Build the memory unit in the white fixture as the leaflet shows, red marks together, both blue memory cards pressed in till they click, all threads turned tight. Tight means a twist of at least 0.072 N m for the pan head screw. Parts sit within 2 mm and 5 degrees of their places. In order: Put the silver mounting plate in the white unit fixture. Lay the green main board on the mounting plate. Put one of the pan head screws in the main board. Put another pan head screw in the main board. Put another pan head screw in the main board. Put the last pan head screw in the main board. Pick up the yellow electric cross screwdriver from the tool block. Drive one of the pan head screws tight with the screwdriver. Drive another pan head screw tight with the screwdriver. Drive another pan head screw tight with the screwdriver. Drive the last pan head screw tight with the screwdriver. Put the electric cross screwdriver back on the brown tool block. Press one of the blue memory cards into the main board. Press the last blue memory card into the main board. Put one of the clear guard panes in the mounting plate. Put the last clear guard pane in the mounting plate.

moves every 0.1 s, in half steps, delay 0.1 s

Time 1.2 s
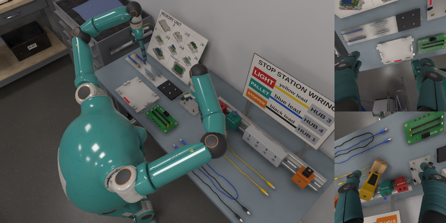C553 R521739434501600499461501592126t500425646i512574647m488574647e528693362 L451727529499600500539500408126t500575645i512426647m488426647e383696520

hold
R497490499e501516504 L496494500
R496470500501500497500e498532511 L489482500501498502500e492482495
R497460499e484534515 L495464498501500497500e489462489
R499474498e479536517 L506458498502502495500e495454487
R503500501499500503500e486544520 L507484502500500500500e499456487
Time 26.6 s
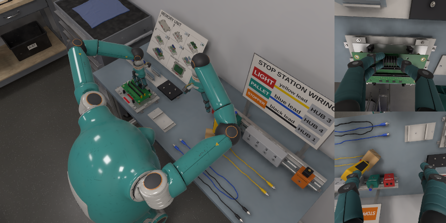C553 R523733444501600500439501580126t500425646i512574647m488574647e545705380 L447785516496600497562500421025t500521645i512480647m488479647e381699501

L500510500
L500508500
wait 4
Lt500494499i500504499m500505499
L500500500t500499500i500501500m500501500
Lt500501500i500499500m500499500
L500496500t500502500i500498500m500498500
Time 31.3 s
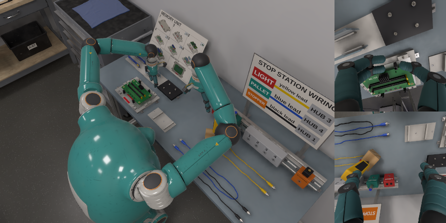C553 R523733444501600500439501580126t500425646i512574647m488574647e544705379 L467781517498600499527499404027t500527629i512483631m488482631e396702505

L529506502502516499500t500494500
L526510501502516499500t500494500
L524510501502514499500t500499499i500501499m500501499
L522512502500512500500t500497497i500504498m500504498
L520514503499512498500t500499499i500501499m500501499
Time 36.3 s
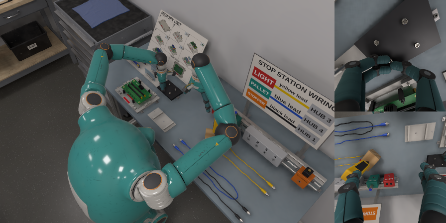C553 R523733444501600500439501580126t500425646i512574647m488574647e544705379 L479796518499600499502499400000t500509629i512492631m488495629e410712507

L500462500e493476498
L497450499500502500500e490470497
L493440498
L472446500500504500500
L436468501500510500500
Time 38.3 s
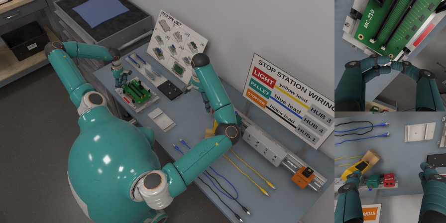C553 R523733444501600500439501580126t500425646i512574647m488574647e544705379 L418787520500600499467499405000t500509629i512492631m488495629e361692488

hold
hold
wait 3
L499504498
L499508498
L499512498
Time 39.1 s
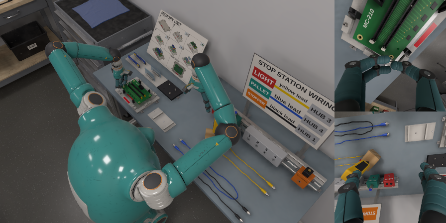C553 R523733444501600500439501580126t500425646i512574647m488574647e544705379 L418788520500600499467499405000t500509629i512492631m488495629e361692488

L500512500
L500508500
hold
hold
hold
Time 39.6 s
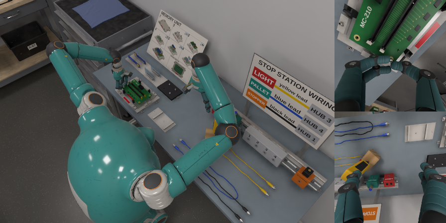C553 R523733444501600500439501580126t500425646i512574647m488574647e544705379 L418790520500600499468499405000t500509629i512492631m488495629e362693489

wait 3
Lt500499500i500502499
Lt500501500i500501500
Lt500502500i500498500m500498500
Lt500503500i500497500m500497500
Lt500504500i500496500m500495500
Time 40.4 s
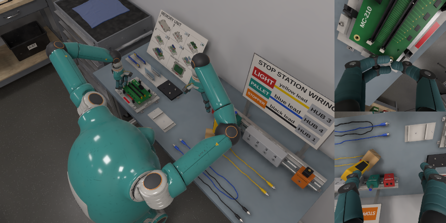C553 R523733444501600500439501580126t500425646i512574647m488574647e544705379 L418790520500600499468499405000t500510629i512491631m488495629e362693489

Lt500506500i500494500m500491501
hold
hold
hold
Lm500498500
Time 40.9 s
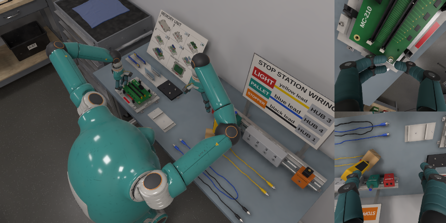C553 R523733444501600500439501580126t500425646i512574647m488574647e544705379 L418790520500600499468499405015t500517629i512485631m488485630e362693489

L500490500
L502472499
L522464496500492500500
L554470490500478500500
L582482485498466501500
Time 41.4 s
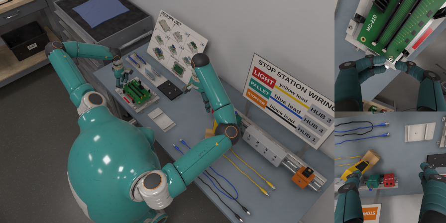C553 R523733444501600500439501580126t500425646i512574647m488574647e544705379 L420785520500600500470500405016t500517629i512484631m488484630e361692488

L599492483498458501500
L604500481500456500500
L604500481500456500500e575524544
L604500481500454500500e582518539
L606498480500454500500
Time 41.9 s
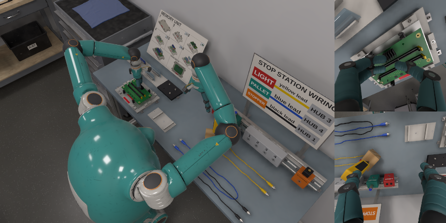C553 R523733444501600500439501580126t500425646i512574647m488574647e544705379 L448783514499600499510499401016t500517629i512484631m488484630e377698499

L603500479500454500500
L604500481500456500500
L602502482502456499500
L602502482501456497500
L588516483499462498500
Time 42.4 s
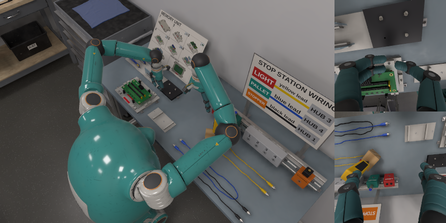C553 R523733444501600500439501580126t500425646i512574647m488574647e544705379 L476783509499600499550500413016t500517629i512484631m488484630e401704506

L566536487500472500500e569520501
L538546494502482499500
L518540497
L504528499
L500516500500500500500
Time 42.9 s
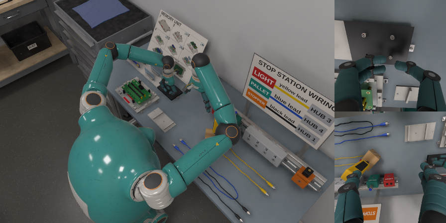C553 R523733444501600500439501580126t500425646i512574647m488574647e545705380 L488792506499600499565500424016t500517629i512484631m488484630e417710507

hold
L500502500
hold
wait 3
L500506500
L498512501
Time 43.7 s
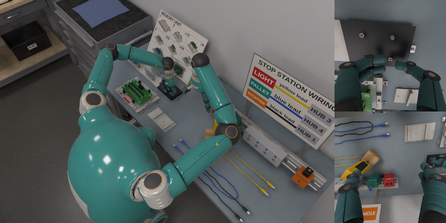C553 R523733444501600500439501580126t500425646i512574647m488574647e545705380 L488794506499600499565500424016t500517629i512484631m488484630e417711507

L498512501
L500508500
L500506500
hold
hold
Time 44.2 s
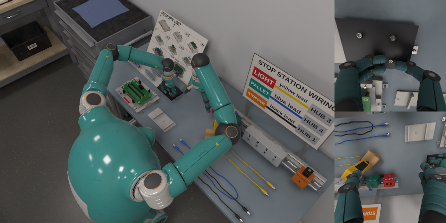C553 R523733444501600500439501580126t500425646i512574647m488574647e545705380 L488796506499600499565500424016t500517629i512484631m488484630e418712507

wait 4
Lt500494500i500505500m500505500
hold
Li500505500
Lt500497500i500505500m500505500
Lt500497500i500505500m500505500
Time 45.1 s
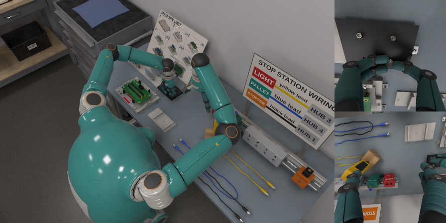C553 R523733444501600500439501580126t500425646i512574647m488574647e545705380 L488796506499600499565500424006t500512629i512489631m488488630e418712507

Lt500497500i500506500m500505500
Lt500502500i500500499m500505500
Lt500499499i500502499m500500499
Lt500497498i500503498m500500499
Lt500494496i500505497m500501498
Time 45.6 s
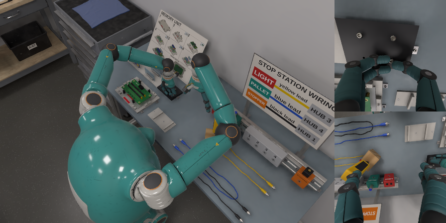C553 R523733444501600500439501580126t500425646i512574647m488574647e545705380 L488796506499600499565500424001t500511630i512492631m488494630e418712507

Lt500495497
Li500505497m500502499
L500496500i500505498
L500490500t500498499i500504498
L500478500i500503499m500499501
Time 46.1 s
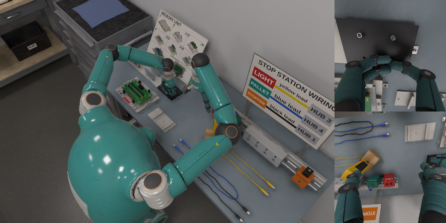C553 R523733444501600500439501580126t500425646i512574647m488574647e545705380 L488796506499600499565500424000t500509629i512493630m488495628e418712507

L502462499
L500450500
L494442500
L474448510
L441466525
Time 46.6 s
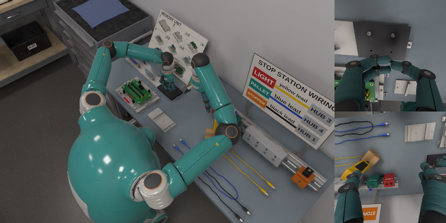C553 R523733444501600500439501580126t500425646i512574647m488574647e545705380 L487784507500600499565500424000t500509629i512492631m488495629e415707507

L416486537
L406496541
L405500542
L405500542
L404500540
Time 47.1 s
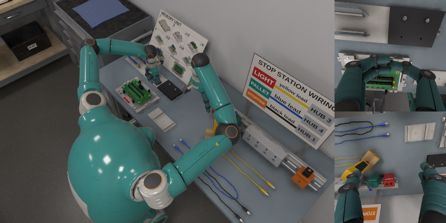C553 R523733444501600500439501580126t500425646i512574647m488574647e545705380 L464780517500600499565500424000t500509629i512492631m488495629e395702505

L405500542
L406500541t500498500i500504498
L406500541
L419508536
L441522525500498500500
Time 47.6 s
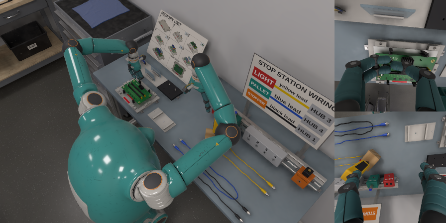C553 R523733444501600500439501580126t500425646i512574647m488574647e545705379 L439781528500600499565500424000t500509629i512493631m488495629e376698499

L467530515
L487532505
L498524501
L500512500
hold
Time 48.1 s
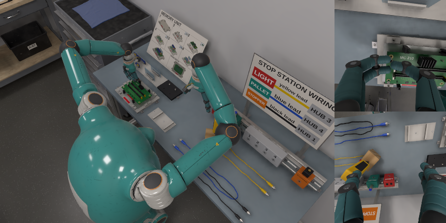C553 R523733444501600500439501580126t500425646i512574647m488574647e545705380 L433787531500600499566499425000t500509630i512493631m488495629e373698497

L500502500
hold
hold
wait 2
L502504499
L502508499
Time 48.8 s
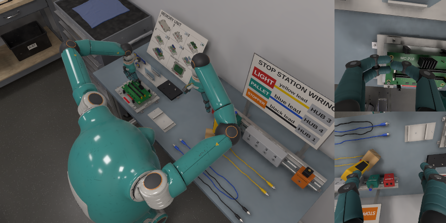C553 R523733444501600500439501580126t500425646i512574647m488574647e545705380 L433788531500600499566499425000t500509630i512493631m488495629e373699497

L500510500
L500510500
L500508500
hold
hold
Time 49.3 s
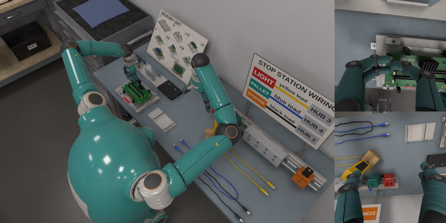C553 R523733444501600500439501580126t500425646i512574647m488574647e545705379 L433789530500600499566499425000t500509629i512493630m488495629e374699498

hold
hold
hold
hold
L500500500
L500496500
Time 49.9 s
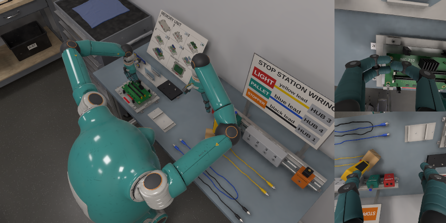C553 R523733444501600500439501580126t500425646i512574647m488574647e545705380 L433789530500600499566499425000t500509629i512493630m488495629e374699498

hold
L497500499
L497504499
L499508498
hold
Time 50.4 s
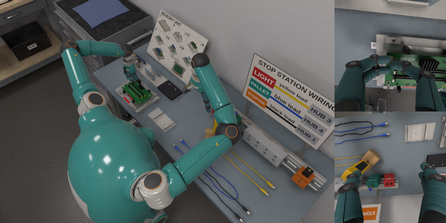C553 R523733444501600500439501580126t500425646i512574647m488574647e545705380 L433789530500600499566499425000t500509630i512493631m488495629e373699498

L500504500
hold
hold
hold
hold
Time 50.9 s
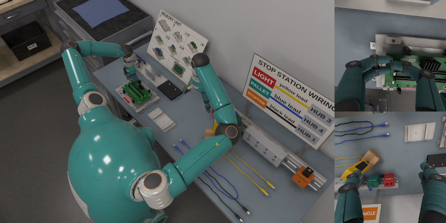C553 R523733444501600500439501580126t500425646i512574647m488574647e545705380 L433790530500600499566499425000t500509630i512493631m488495629e374699498

hold
Lt500499499i500502499
Lt500499500i500501500
Lt500502500i500498500m500498500
Lt500503500i500497500m500497500
Lt500505500i500496500m500495500
Lt500507500i500492500m500492501
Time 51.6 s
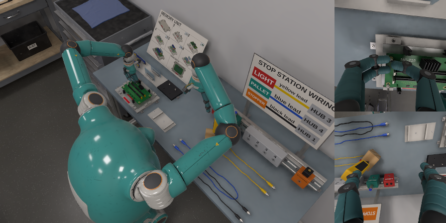C553 R523733444501600500439501580126t500425646i512574647m488574647e545705380 L433790530500600499566499425002t500511630i512491631m488493629e374699498

Lt500505500i500494500m500493501
Lm500495501
hold
hold
L500490500
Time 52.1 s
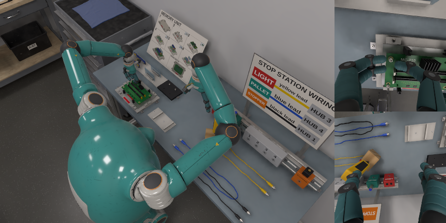C553 R523733444501600500439501580126t500425646i512574647m488574647e545705380 L433790530500600499566499425016t500517630i512484631m488485630e374699498

L500472500m500499500
L516464498500490500500
L543470494500470500500e521496511
L567482491500454500500e542504520
L581490492500446500500e557508525
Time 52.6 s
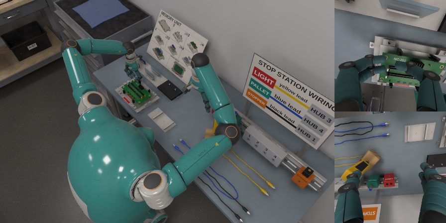C553 R523733444501600500439501580126t500425646i512574647m488574647e545705380 L439783529500600499576500435016t500518630i512484631m488484630e375698498

L583498491498442501500e561514525
L584500491500440500500
L584502491500440500500
L585498493500440500500
L584500491500440500500
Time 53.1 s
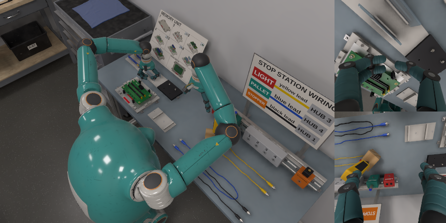C553 R523733444501600500439501580126t500425646i512574647m488574647e545705380 L461783527499600499599500484016t500518630i512484631m488484630e391702504

L584500491502440499500
L583500491502440499500
L583502491500442500500
L574516491499448498500
L555538493500460500500
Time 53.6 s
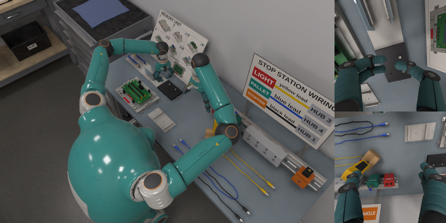C553 R523733444501600500439501580126t500425646i512574647m488574647e544705380 L484784524499600499593501537016t500518630i512484631m488484630e412706507

L533548498502476499500
L514542499502490499500e521514498
L502528499
L500512500
L500506500
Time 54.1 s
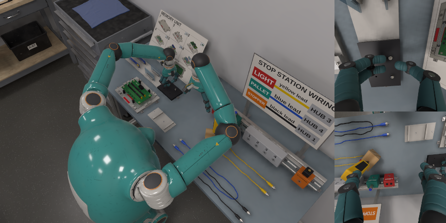C553 R523733444501600500439501580126t500425646i512574647m488574647e545705380 L490793523499600499586501552017t500518630i512484631m488484630e421711506

hold
hold
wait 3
L498506501
L498512501
L500512500
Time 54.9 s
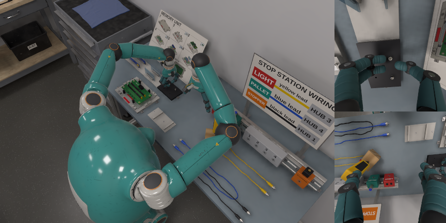C553 R523733444501600500439501580126t500425646i512574647m488574647e545705380 L490794523499600499586501551017t500518630i512484631m488484630e421711506

L500510500
hold
hold
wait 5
Lt500494499i500506499m500505500
hold
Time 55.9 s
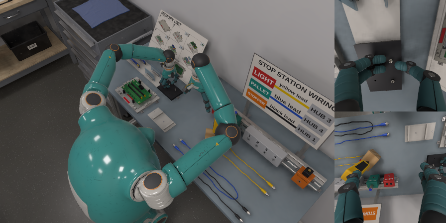C553 R523733444501600500439501580126t500425646i512574647m488574647e545705380 L490796523499600499586501551017t500518630i512484631m488484630e421712506

Lt500495500m500505500
Lt500497500i500505500m500505500
Lt500497500i500505500m500505500
Lt500497500i500505500m500505500
Lt500501500i500501500m500502500
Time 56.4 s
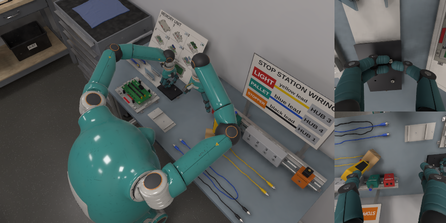C553 R523733444501600500439501580126t500425646i512574647m488574647e545705380 L490796523499600499586501551002t500511629i512491631m488491631e421712506

Lt500499499i500501499m500500499
Lt500498498i500502498m500500499
hold
Lt500497499i500503499m500502500
Lt500497499
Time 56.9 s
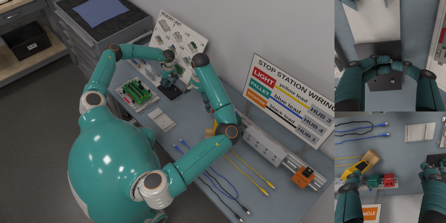C553 R523733444501600500439501580126t500425646i512574647m488574647e545705380 L490796523499600499586501551001t500510629i512492630m488493630e421712506

L500496500
L500490500i500504498
L500478500
L500466500
L500452500
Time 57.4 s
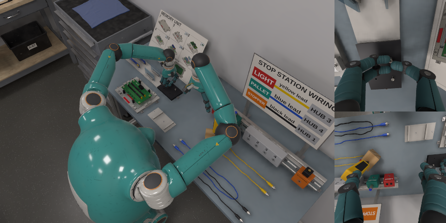C553 R523733444501600500439501580126t500425646i512574647m488574647e545705380 L490794523499600499586501551000t500510629i512492631m488495630e421711506

L497442497
L483448483
L457466461
L434484446
L425494439
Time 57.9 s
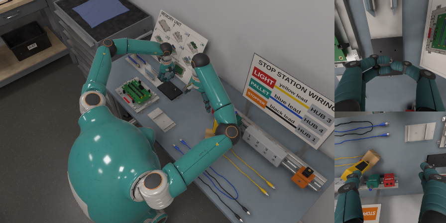C553 R523733444501600500439501580126t500425646i512574647m488574647e545705380 L485781520499600500586501551000t500510629i512492631m488495630e414704506

L423500435
L423502434
L423502434e430478485
L423500435
L423500435
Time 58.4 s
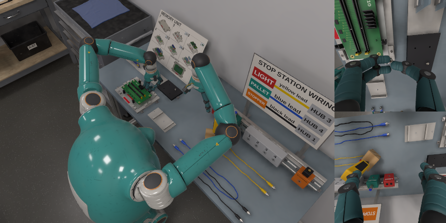C553 R523733444501600500439501580126t500425646i512574647m488574647e544705379 L466781504500600500586500551000t500510629i512492631m488495630e393699504

L423502435496498501500
L436508446
L456522464498500501500
L475530480
L490530491
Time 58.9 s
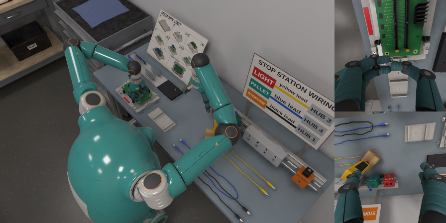C553 R523733444501600500439501580126t500425646i512574647m488574647e544705379 L447783488500600500585500552000t500510629i512492631m488495630e378696499

L499524498
L500514500
L501504502
hold
hold
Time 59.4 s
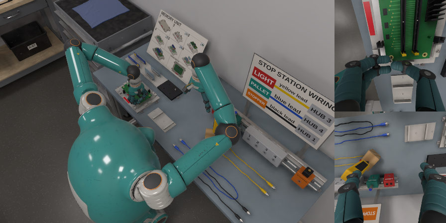C553 R523733444501600500439501580126t500425646i512574647m488574647e544705379 L445788487499600499585501552000t500510629i512492631m488495630e378698500

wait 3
L500504500
L501508502
L501512502
L500510500
L500506500
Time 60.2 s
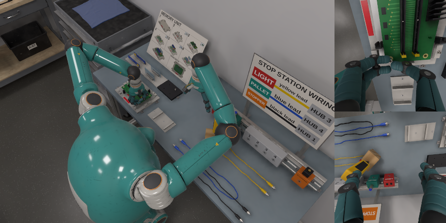C553 R523733444501600500439501580126t500425646i512574647m488574647e544705379 L446789487499600499586501552000t500510629i512492631m488495630e379698500

L500504500
hold
hold
hold
hold
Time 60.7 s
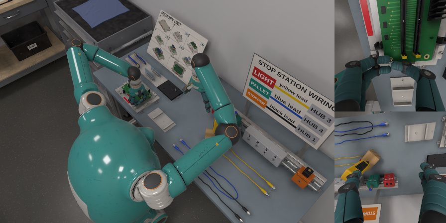C553 R523733444501600500439501580126t500425646i512574647m488574647e544705379 L446790487499600499585501552000t500510629i512492631m488495630e379699500

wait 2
Lt500499500i500502499
Lt500500499i500501500
Lt500502500i500498500m500498500
Lt500503500i500497500m500497500
Lt500504500i500495500m500495500
Lt500506500i500493500m500491501
Lt500504500
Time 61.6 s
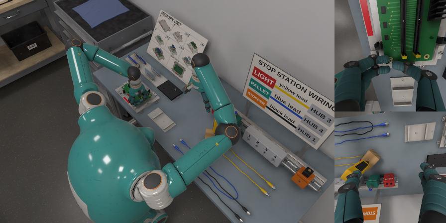C553 R523733444501600500439501580126t500425646i512574647m488574647e544705379 L446790487499600499586501552005t500513630i512489631m488493630e379699500

hold
Lm500497500
hold
L500490500
L500470500
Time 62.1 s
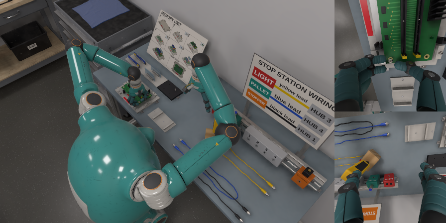C553 R523733444501600500439501580126t500425646i512574647m488574647e544705379 L446790487499600499585501552016t500517630i512484631m488485631e379699500

L518462508500494500500
L550470523500482500500
L577484537500472500500e565504524
L590494544500466500500
L594498547500466500500
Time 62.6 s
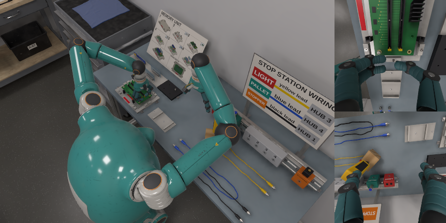C553 R523733444501600500439501580126t500425646i512574647m488574647e544705379 L455783492499600499579501562016t500517630i512484631m488484630e385698502

L594498547502466499500
L594498547502464499500
L595500546502464499500
L595500546502466499500e588514500
L593504545502466499500e590514495
